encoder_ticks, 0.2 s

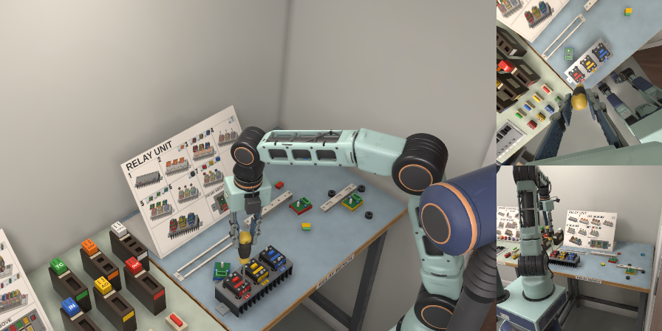R joints -27 15 2 93 0 71 50, 442 226 272, 0 1 -100, -35 -94 -1, 31. Torso joints 366. Base. Camera -337 883 1382, 58 -49 -65, -62 -78 4
1742,2217,2070,3112,2046,2859,2612,31,366,0,0,2048

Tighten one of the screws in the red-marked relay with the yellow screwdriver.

1711,2218,2031,3113,2056,2856,2901,22,365,0,0,2048
